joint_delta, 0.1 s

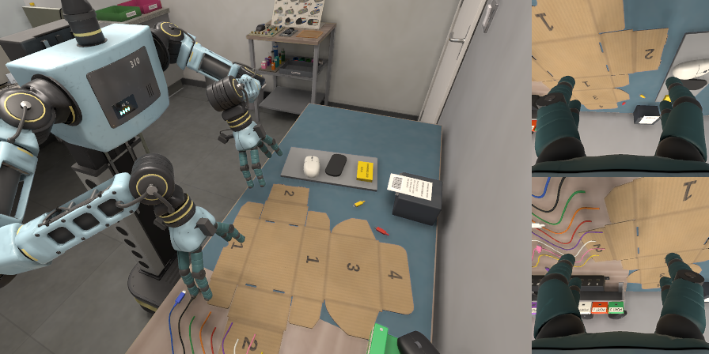R joints 40 60 -38 119 57 -90 -44, 493 -270 964, 37 0 -93, 3 100 1, 112, tips 19 -66 131, 19 66 131, -19 66 131, -19 -66 131. L joints 57 20 -63 111 40 -106 -19, 473 29 969, 41 0 -91, -1 100 0, 112, tips 19 66 131, 19 -66 131, -19 -66 131, -19 66 131. Torso joints 713. Base. Camera 724 -505 1467, -32 67 -67, 92 38 -6

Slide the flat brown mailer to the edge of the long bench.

R545483447505479510517500 L500500500500501499500500m500500500
